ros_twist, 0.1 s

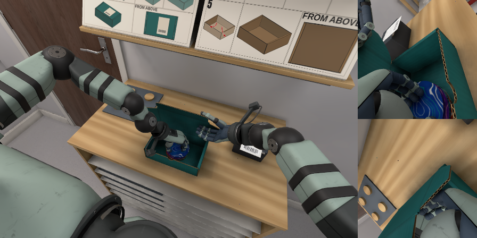R 470 -189 195, 21 98 3, 14 0 -99, 65, tips 16 -1 104, 15 76 105, 3 77 105, -10 78 102. L 424 -115 42, 1 0 -100, -54 84 0, 35, tips 12 -16 104, 18 -63 105, 3 -64 105, -11 -65 102. Base. Camera 80 -249 645, 62 23 -75, 37 -93 2

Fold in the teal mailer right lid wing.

right_twist: {linear: {x: -0.021, y: 0.000, z: -0.046}, angular: {x: 0.00, y: -0.71, z: 0.05}}
right_gripper: {position: 0.063}
right_thumb: {thumb_x: -0.008, thumb_y: 0.011, thumb_z: 0.009}
right_index: {index_x: 0.000, index_y: 0.000, index_z: 0.000}
right_middle: {middle_x: 0.000, middle_y: 0.000, middle_z: 0.000}
right_ring: {ring_x: 0.000, ring_y: 0.000, ring_z: 0.000}
left_twist: {linear: {x: 0.000, y: 0.000, z: 0.000}, angular: {x: 0.00, y: 0.00, z: 0.00}}
left_gripper: {position: 0.034}
left_thumb: {thumb_x: 0.000, thumb_y: 0.000, thumb_z: 0.000}
left_index: {index_x: 0.000, index_y: 0.001, index_z: 0.010}
left_middle: {middle_x: 0.000, middle_y: 0.000, middle_z: 0.000}
left_ring: {ring_x: 0.000, ring_y: 0.000, ring_z: 0.000}
cmd_vel: {linear: {x: 0.000, y: 0.000}, angular: {z: 0.00}}
